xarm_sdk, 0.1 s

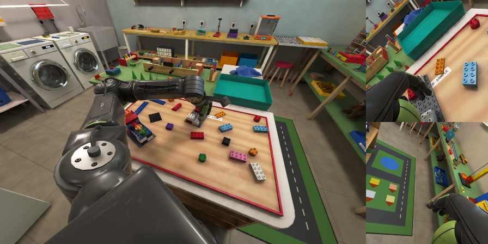R 355 -466 255, 0 0 -100, 100 0 0, 96, tips 15 -12 123, 21 106 124, 4 106 125, -13 107 122, -28 104 102. L 451 285 96, 2 0 -100, -97 -26 -2, 52, tips 15 -13 124, 24 -80 125, 6 -80 125, -10 -41 64, -21 -39 58. Base. Head 44 45. Camera 78 57 486, 50 49 -71, 70 -71 0
right.set_servo_cartesian([355.4, -466.1, 254.7, -180.0, 0.0, 90.0])
right.set_gripper_position(850)
right.move_thumb(14.9, -12.0, 123.1)
right.move_index(21.1, 105.6, 124.2)
right.move_middle(4.0, 106.3, 125.3)
right.move_ring(-12.5, 106.7, 121.6)
right.move_little(-28.1, 104.4, 102.2)
left.set_servo_cartesian([451.1, 285.2, 96.1, -179.1, -0.2, -75.1])
left.set_gripper_position(459)
left.move_thumb(14.9, -13.0, 124.0)
left.move_index(23.8, -79.9, 125.5)
left.move_middle(5.9, -79.8, 124.9)
left.move_ring(-9.7, -40.7, 63.6)
left.move_little(-21.3, -39.2, 57.7)
base.move(0.0, 0.0, 0.0)
head.move(44.5, 45.1)

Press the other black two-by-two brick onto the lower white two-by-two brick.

right.set_servo_cartesian([356.4, -466.8, 253.8, -180.0, -0.1, 90.0])
left.set_servo_cartesian([454.8, 220.5, 91.5, -179.8, 0.0, -74.1])
left.set_gripper_position(453)
left.move_thumb(15.0, -13.2, 124.0)
left.move_index(24.3, -79.9, 124.8)
left.move_middle(5.9, -79.9, 124.9)
left.move_ring(-9.8, -40.5, 65.3)
left.move_little(-21.3, -39.3, 59.3)
base.move(-0.1, 0.2, 0.0)
